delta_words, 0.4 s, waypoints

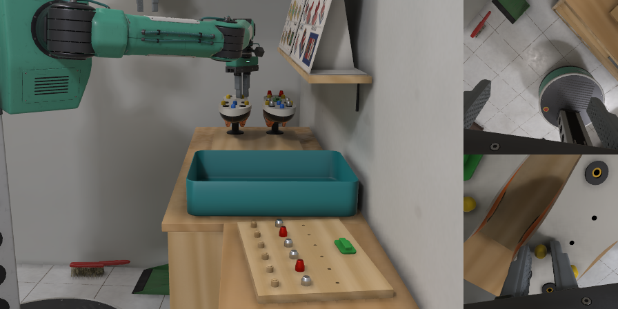R 35 270 1897, 0 100 0, -69 0 -72, 23. L -299 -6 2098, 0 100 0, 55 0 -84, 110. Base. Camera 431, 0 24 97, 100 0 0

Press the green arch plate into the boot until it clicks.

R left 5 up 45 near 28 tipaway 0 L right 0 tipaway 0 B500500500
